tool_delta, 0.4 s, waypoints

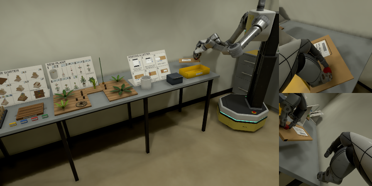R 679 609 2185, -48 87 13, -86 -44 -26, 27, tips 14 21 134, 16 81 135, 7 47 80, -11 44 72. L 615 657 2010, 5 94 34, 99 -1 -12, 6, tips 16 -35 134, 18 -67 135, 7 -47 71, -11 -41 63. Base. Camera 1530, -2 47 88, 100 5 0

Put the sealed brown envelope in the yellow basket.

R500500500t500500499i500500500m500500500r500500500 L375516457521495448494t504482494i502518494m500500500r500500500 B500500500
